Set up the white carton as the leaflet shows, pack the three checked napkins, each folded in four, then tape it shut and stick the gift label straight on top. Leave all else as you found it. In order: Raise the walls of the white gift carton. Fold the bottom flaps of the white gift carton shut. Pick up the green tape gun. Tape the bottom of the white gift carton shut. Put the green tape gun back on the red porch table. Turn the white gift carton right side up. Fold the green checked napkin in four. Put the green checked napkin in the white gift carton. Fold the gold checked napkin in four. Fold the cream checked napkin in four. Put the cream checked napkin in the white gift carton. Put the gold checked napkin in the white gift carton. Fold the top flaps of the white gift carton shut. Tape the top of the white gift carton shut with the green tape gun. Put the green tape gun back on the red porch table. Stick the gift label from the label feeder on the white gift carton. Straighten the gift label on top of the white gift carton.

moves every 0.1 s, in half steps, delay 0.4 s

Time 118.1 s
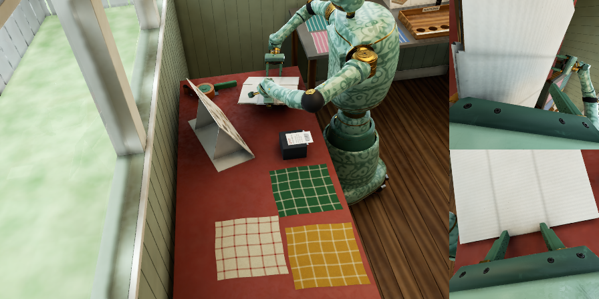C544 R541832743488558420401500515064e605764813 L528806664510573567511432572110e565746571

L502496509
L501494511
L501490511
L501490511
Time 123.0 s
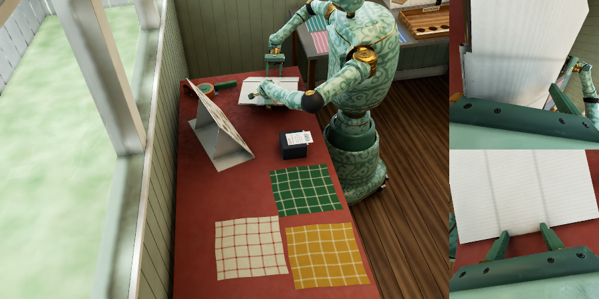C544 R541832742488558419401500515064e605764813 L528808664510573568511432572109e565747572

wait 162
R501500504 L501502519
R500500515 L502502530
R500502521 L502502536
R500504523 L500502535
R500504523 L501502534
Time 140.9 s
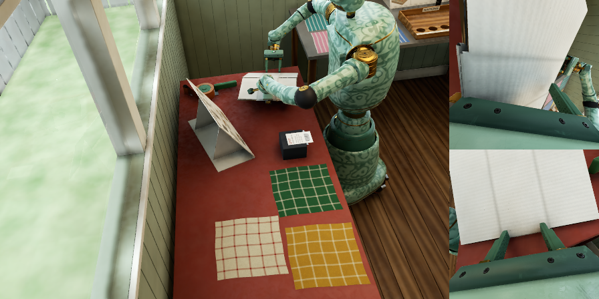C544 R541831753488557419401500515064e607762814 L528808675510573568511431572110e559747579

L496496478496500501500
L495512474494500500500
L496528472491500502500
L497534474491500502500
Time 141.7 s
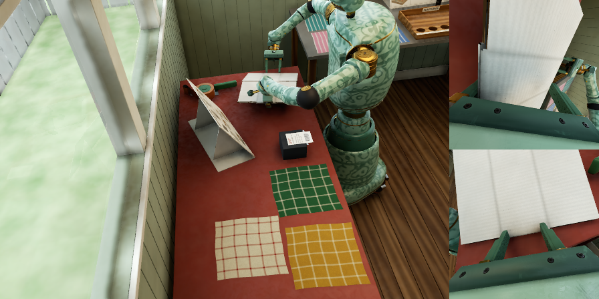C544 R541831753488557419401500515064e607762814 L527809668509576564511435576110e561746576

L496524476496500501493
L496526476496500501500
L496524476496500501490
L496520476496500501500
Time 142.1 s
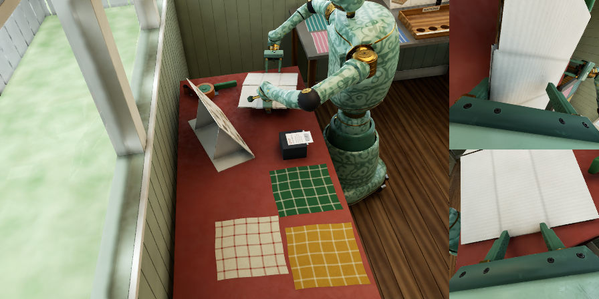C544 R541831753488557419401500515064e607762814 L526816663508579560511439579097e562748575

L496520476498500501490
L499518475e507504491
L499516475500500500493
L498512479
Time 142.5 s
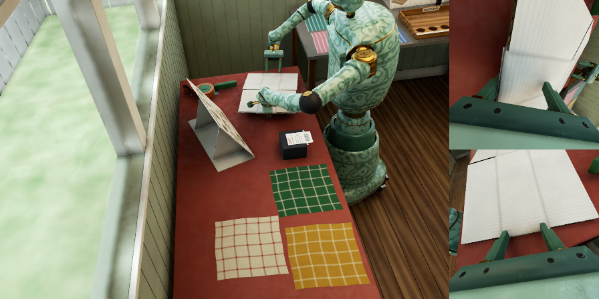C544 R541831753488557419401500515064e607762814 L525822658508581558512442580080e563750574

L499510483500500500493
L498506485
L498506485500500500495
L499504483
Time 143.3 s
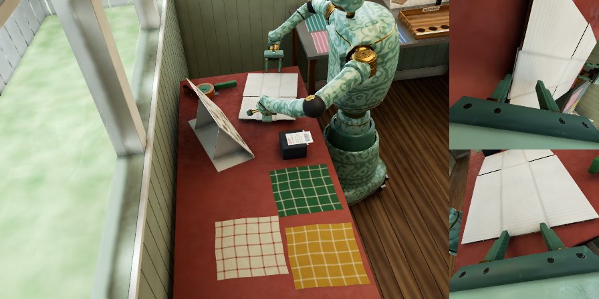C544 R541831753488557419401500515064e607762814 L524827649508581558512442580051e566753570

L497502487517500499490
L499504487521500498500
L499504487521500498490
L497504487521500498500
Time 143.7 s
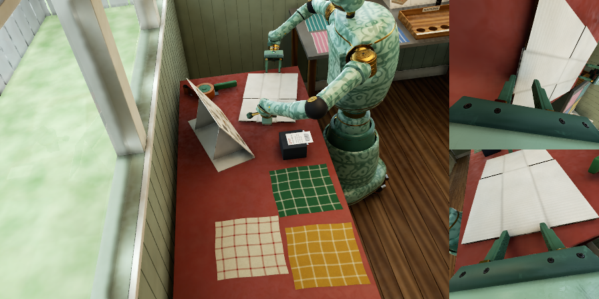C544 R541832753488557419401500515064e607762814 L524828645508581558511441580035e568753568

L497502487521500498493
L499502487521500498500e518536497
L499502487519500497500e518540501
L500502492513500497500
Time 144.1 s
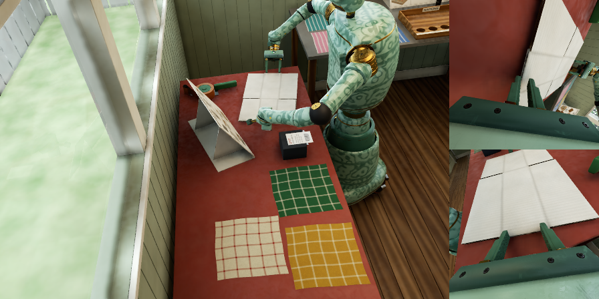C544 R541832753488557419401500515064e607762814 L523829642509570570510429570015e572759566

hold
L500500500
hold
L500500500
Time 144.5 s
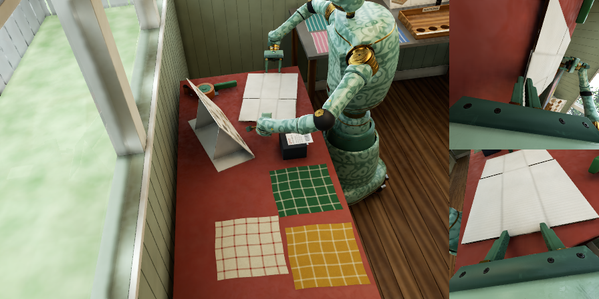C544 R540831753488557419401500515064e607762814 L523829639511559580508419558006e576767565

L497500503
L494498507
L492498508501500498500e495512509
L492498508e497516510
L496500505e500512506
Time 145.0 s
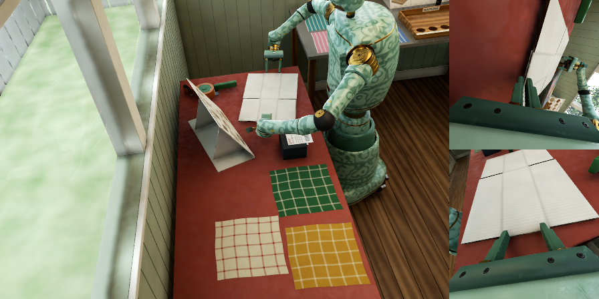C544 R541832753488557419401500515064e607762814 L523829639511558581508419557006e576768566

L499500504e501510504
L501504504e503510505
L501504504e503510503
L503502505e503510503
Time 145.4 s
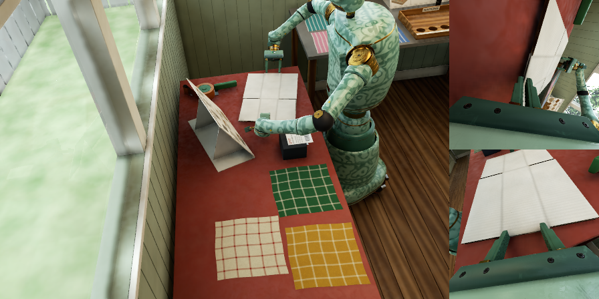C544 R541832753488557419401500515064e607762814 L521829641512558581508418557006e575770568

L503502505e503510503
L501502504e503510503
L501502504e503510503
L501502504
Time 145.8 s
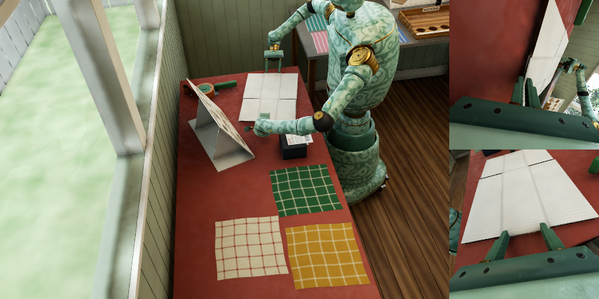C544 R541832753488557419401500515064e607762814 L521830642512558581508418557006e576772568

L501502504
hold
hold
L501500502
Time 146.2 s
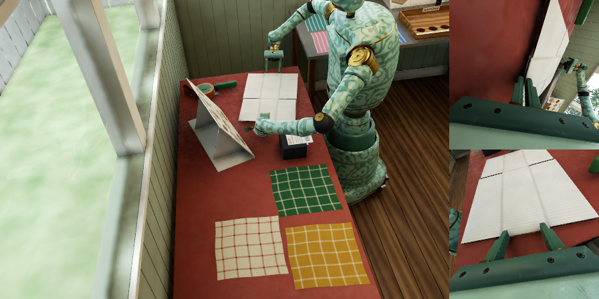C544 R541832753488557419401500515064e607762814 L521831643512558581508418557006e576774569

L501500504
L502500507502502501500
L504498509
L503496511
L502492509
L502490509
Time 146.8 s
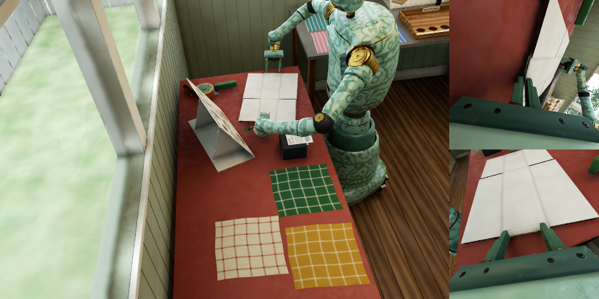C544 R541832753488557419401500515064e607762814 L521831643512558581508418557006e576775570

L502488507
L502486507
L502486507
L502488507
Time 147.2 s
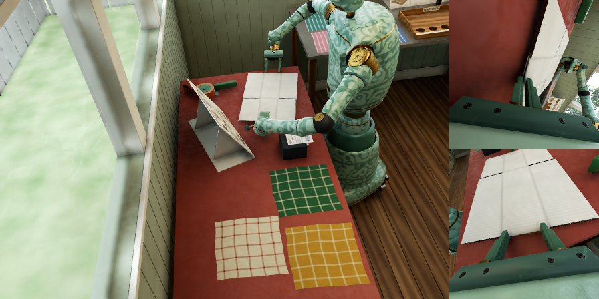C544 R541832753488558419401500515064e607762814 L521830644512558581508418557006e576775570

L502488507
L502486509
L502488509
L502488509
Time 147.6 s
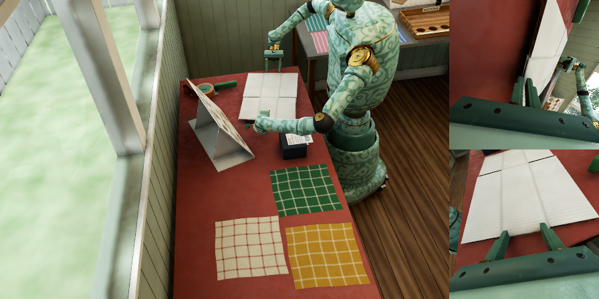C544 R541832753488558419401500515064e607762814 L521828644512558581508418557006e576773569

L502486507502500501500
L502486507
L502488509
L502488509
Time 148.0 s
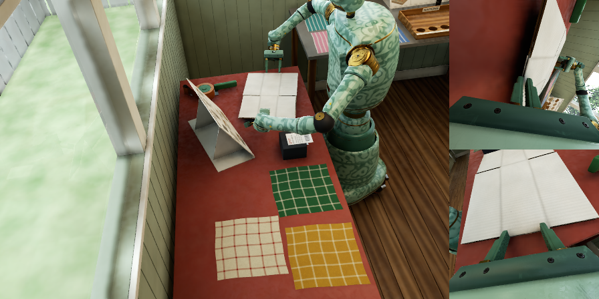C544 R541832753488558419401500515064e607762814 L521825645512558581508418557006e576772568

L502486509
L502488509
L502488509
L502488509
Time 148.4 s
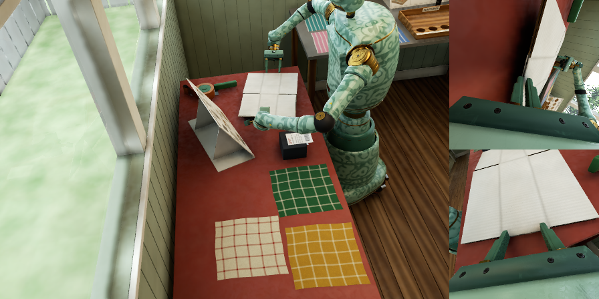C544 R541832753488558419401500515064e607762814 L522823645512558581509418557006e576771567

L502488509
L502488509
L502488509
L502488509
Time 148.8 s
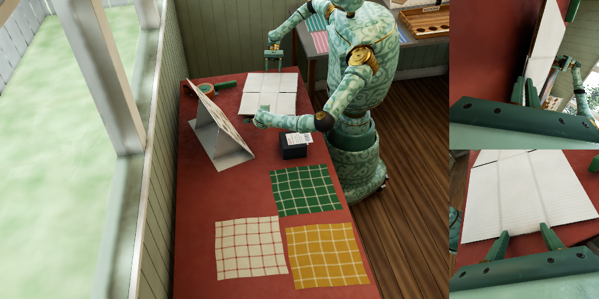C544 R541832754488558419401500515064e607762814 L522820645512558581509418557006e576770567

L502488509
L502488509
L503488511
L503488511
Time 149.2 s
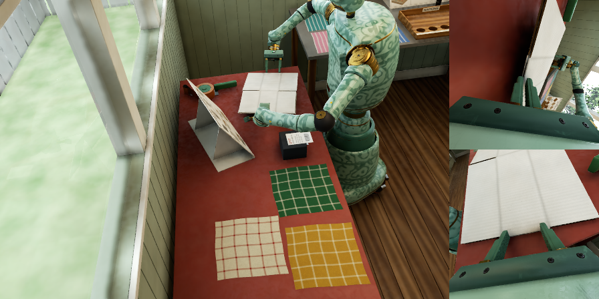C544 R541832754488558419401500515064e607762814 L522818646512558581509418557006e576769566

L503488511
L501488511
L501488511
L503488511
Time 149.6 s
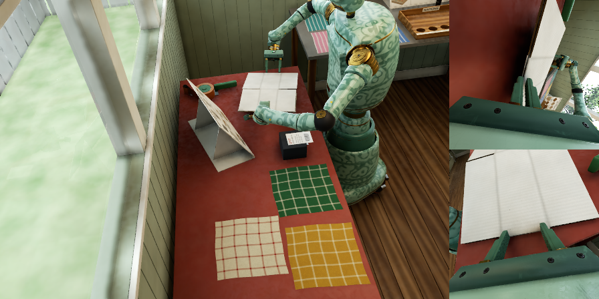C544 R541832754488558419401500515064e607762814 L522815646512558581509418557006e576768566

L504488509
L504488509
L503488511
L501490511
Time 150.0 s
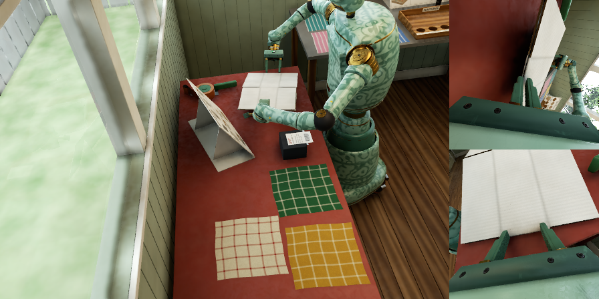C544 R541832754488558419401500515064e607762814 L522813647512558581509418557006e576767566

L501490511
L503488511
L503488511
L503490511
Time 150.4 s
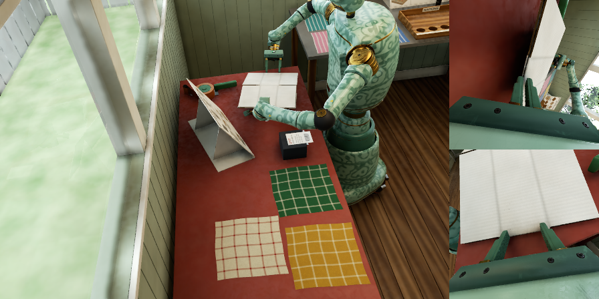C544 R541832754488558419401500515064e607762814 L522810648512558581509418557006e576766565

L503490511
L503490511
L503490511
L503490511
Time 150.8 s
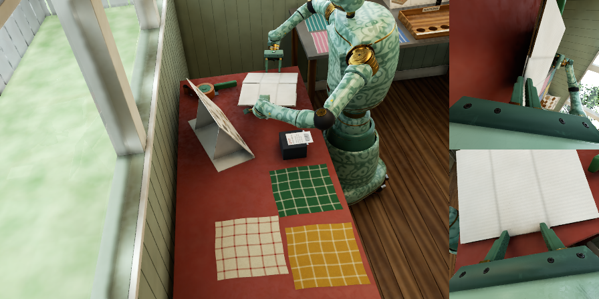C544 R541832754488558419401500515064e607762814 L522808649512558581509418557006e575765565

L503490511
L503490511
L503490511
L503492511
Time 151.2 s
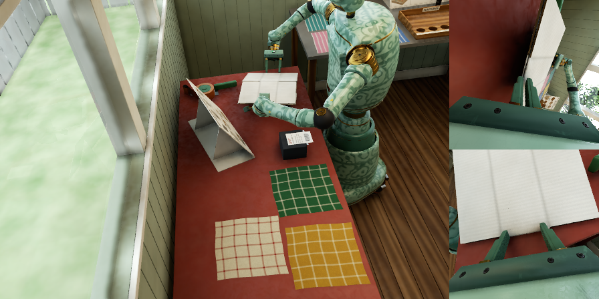C544 R541832754488558419401500515064e607762814 L522806650512558581509418557006e575764565

L503492511
L503490511
L503490511
L503492511
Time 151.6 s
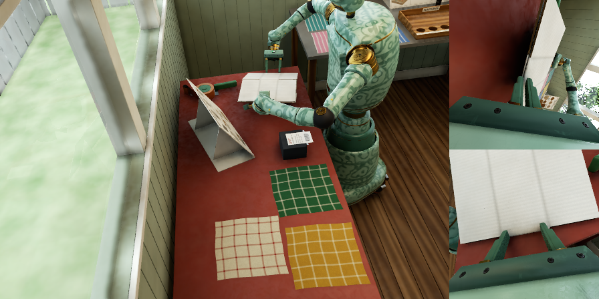C544 R541832754488558419401500515064e607762814 L522803651512558581509418557006e575764565

L503494511
hold
L502500507
hold
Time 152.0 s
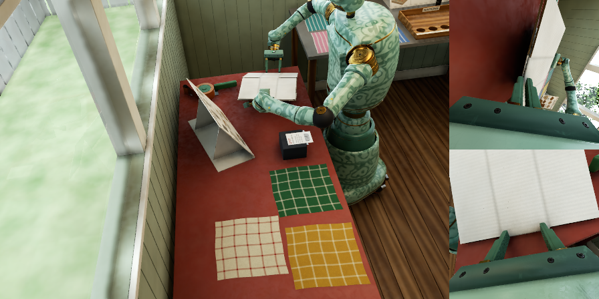C544 R541832754488558419401500515064e607762814 L522801652512557581509418557006e574763565

hold
R501500484 L503492505
R501500473 L504482501e499486496
R500500469 L506478500
R501502467 L506478500
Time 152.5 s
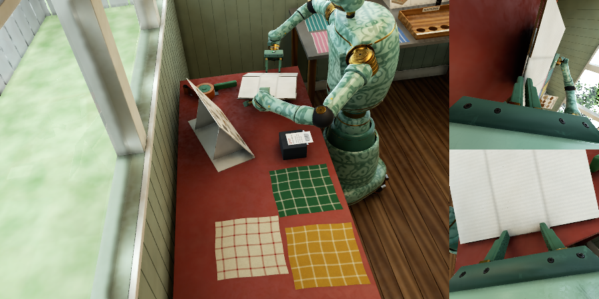C544 R541832754488558420401500515064e607762814 L523800653512557581509418557006e574762565

R501502461 L505470497
R502502451 L505464495501500498500
R503504447 L507462496
R502504449 L509464498
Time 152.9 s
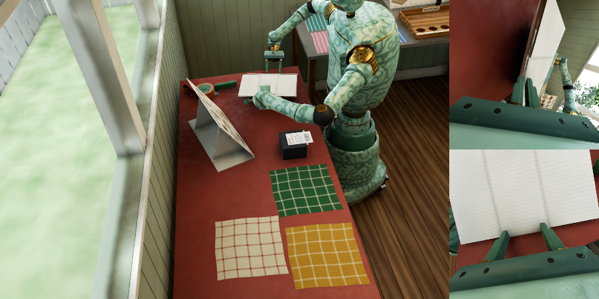C544 R541831750488558420401500515064e607762814 L523796652512557581509418557006e574760564

R502504449 L508466500
R502504449 L508468502
R503504447 L508470502
R503504447 L510472503
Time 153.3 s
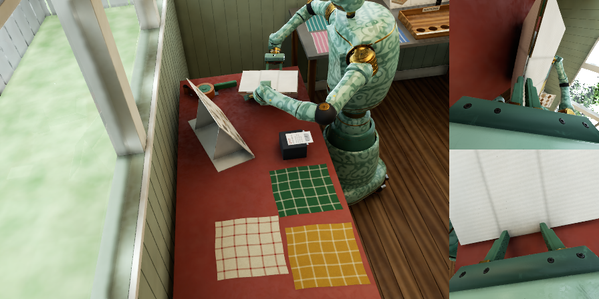C544 R541831742488558420401500515064e605764813 L524788650512557581508418557006e575756562

R503504447 L509474505
R502504451 L509478505
R502504465 L505490505
hold
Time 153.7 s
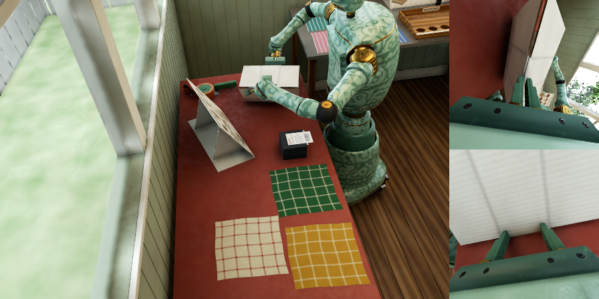C544 R541831733488558420401500515064e603767812 L525780649512557581508418557005e576753561

hold
hold
R502504471e485506494 L505498504
R501504452 L507490504498502501500
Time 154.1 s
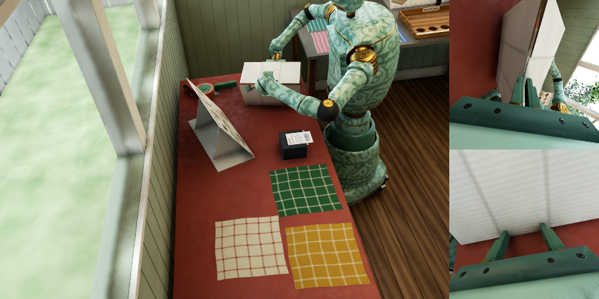C544 R541831727488558419401500515064e601770810 L527776649512557581508418556005e577751560

R503504447 L507488504491502502500
R502506449 L508490508487500503500
R502506449 L509490511485500502500
R503504451 L510494509485500500500
R500502465
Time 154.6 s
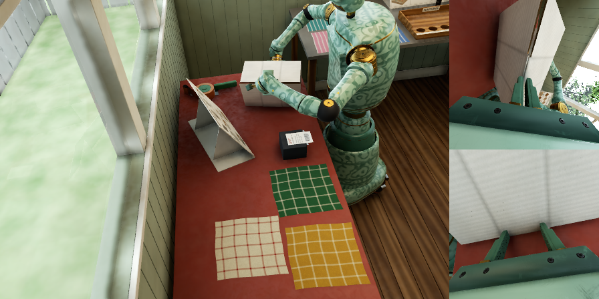C544 R541831723487557419401500515064e599770809 L527773649512557581508418557005e577750559

hold
L501510502
R500500492
L501510504498502501500
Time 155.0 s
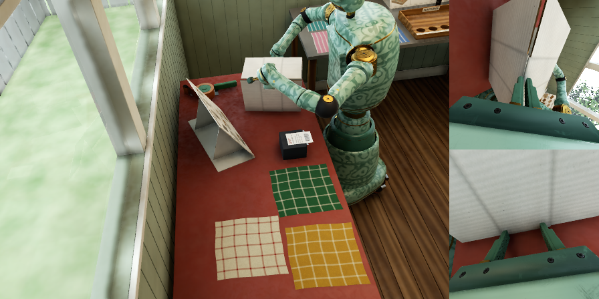C544 R542831714488557419401500515064e595773806 L529769650510565575509424565005e575745560

L503508513496502501500
L504508522492502500500
L505508526490502499500e484484514
L506510524489502501500
L506510524491502502500
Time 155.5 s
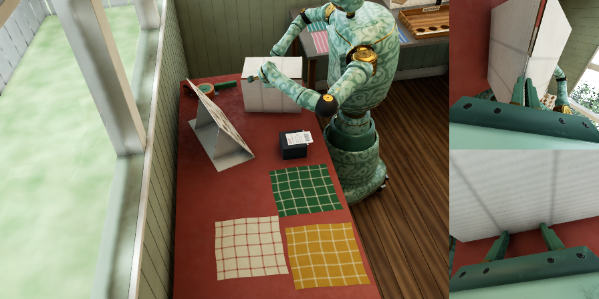C544 R542831712488558419401500515064e595774806 L529769650510566575510425565005e575745560

L505510526492500500500
L505510526492500500500
L506510524491502502500
L504510524489502501500
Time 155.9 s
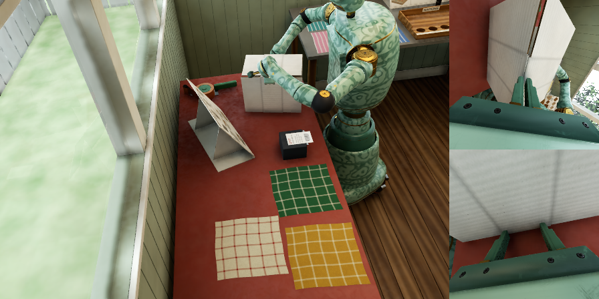C544 R542831713488558419401500515064e595774806 L530768655510570571511429569004e572741563

L505512526490500499500
L505512526492500500500
L504512522491500502500
L503512511
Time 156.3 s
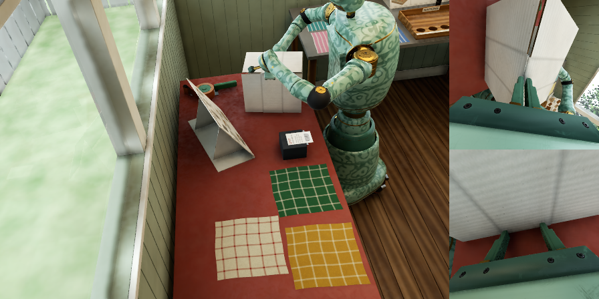C544 R542832713488558419401500515064e595774806 L531767660510573567511432573004e569739566

L501512502
hold
hold
L501510511492500500500
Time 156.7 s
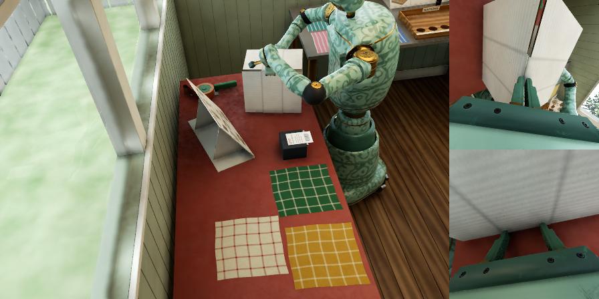C544 R542832712488558419401500515064e595774806 L531767666509577563512436576004e565736571

L502508523488500499500
L503510528488500499500
L503510526489500501500
L504510522491500502500
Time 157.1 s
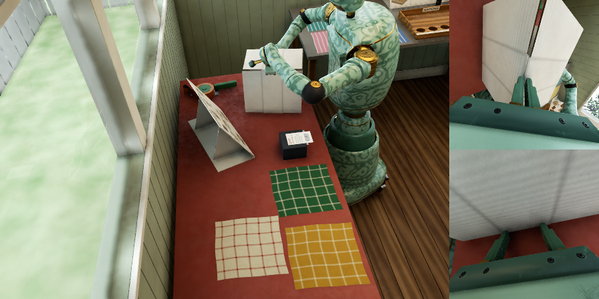C544 R542832712488558419401500515064e595774806 L532767667509578562512437577004e565736571

L502510521491500502500
L504510524489500501500
L504510524491500502500
L504510522492500500500
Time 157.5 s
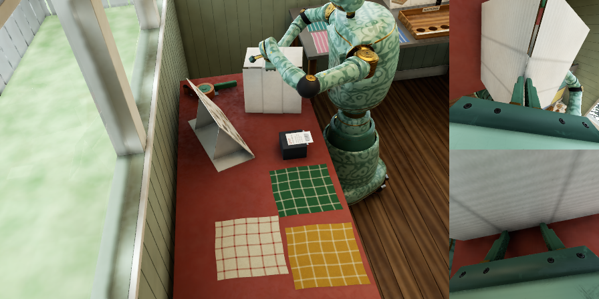C544 R542832712487558419401500515064e595774806 L532768672509583556512444582005e561733577

L503510519492500500500
L503508513
hold
hold
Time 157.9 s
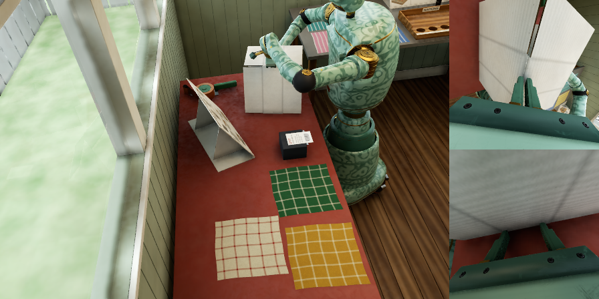C544 R542832712488557419401500515064e595774806 L533769678508586551512449585005e558730583

hold
hold
hold
hold
L497500487502500501500
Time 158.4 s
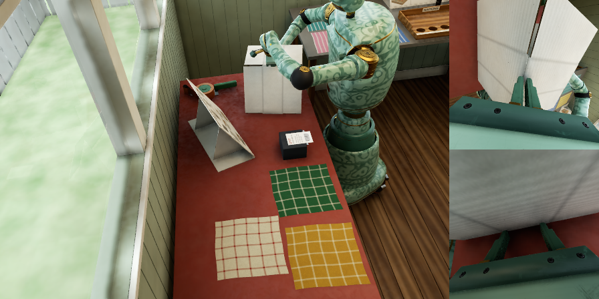C544 R542832712488557419401500515064e595774806 L533769680508587548512451586005e556728586

L496496478506500500500
L496492472508498500500
L495492474506498500500
L496494476507500498500
L496496476509500498500
L496496476508500500500
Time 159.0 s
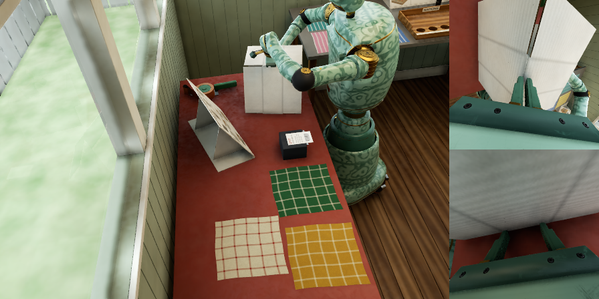C544 R542832711488557419401500515064e595774806 L533769678508586551512449585005e557729584

L498498479506500500500
L499498487
L501500496
hold
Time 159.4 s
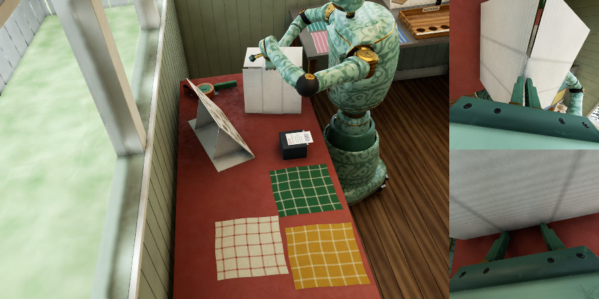C544 R541832712488557419401500515064e595774806 L532767672508583556512444582006e561732578

hold
hold
hold
hold
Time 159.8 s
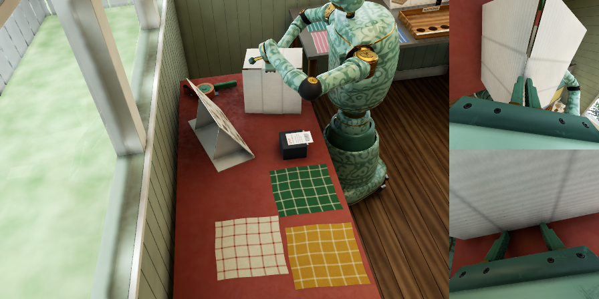C544 R541832711488557419401500515064e595774806 L532767669508581558511441580006e562733575

L499498487504500499500
L498496477509500498500
L497496472511500499500
L497496472509500498500
L497498472509500498500
L497500472509500498500
L497502472508500500500
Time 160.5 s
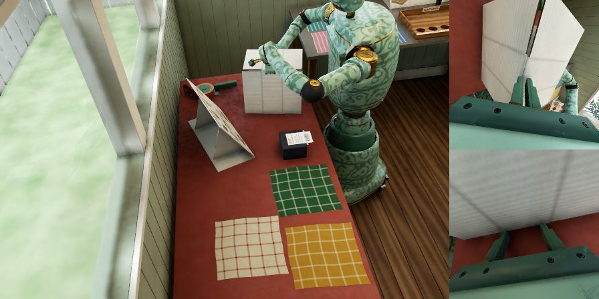C544 R541832711488557419401500515064e595774806 L531767665509578562511438577006e564735572

L497502474508500500500
L500502485
L501502496
hold
